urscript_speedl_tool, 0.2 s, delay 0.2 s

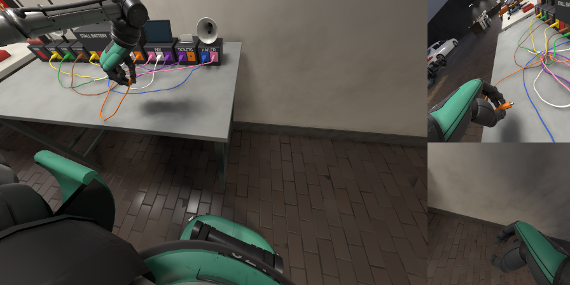R 469 23 68, -1 100 1, 59 0 81, 24, tips 15 27 124, 24 66 125, 6 66 125, -10 40 66, -21 39 59. L -315 277 445, -7 99 10, 98 4 21, 7, tips 14 -35 124, 24 -57 125, 6 -57 125, -10 -43 56, -22 -41 51. Base. Head 21 46. Camera 383, -6 84 54, 100 8 0

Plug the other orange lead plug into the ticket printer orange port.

speedl(in_tool([0.001, 0.001, 0.001, 0.00, 0.00, 0.00]), a=5) # right
rq_move(192) # right
set_thumb([0.000, 0.000, 0.000]) # right
set_index([0.000, 0.000, 0.000]) # right
set_middle([0.000, 0.000, 0.000]) # right
set_ring([0.000, 0.000, 0.000]) # right
set_little([0.000, 0.000, 0.000]) # right
speedl(in_tool([0.000, 0.000, 0.000, 0.00, 0.00, 0.00]), a=5) # left
rq_move(255) # left
set_thumb([0.002, -0.008, 0.000]) # left
set_index([0.000, 0.000, 0.000]) # left
set_middle([0.000, 0.000, 0.000]) # left
set_ring([0.000, 0.000, 0.000]) # left
set_little([0.000, 0.000, 0.000]) # left
set_base([0.126, 0.014, -0.36])
set_head([0.00, 0.00])
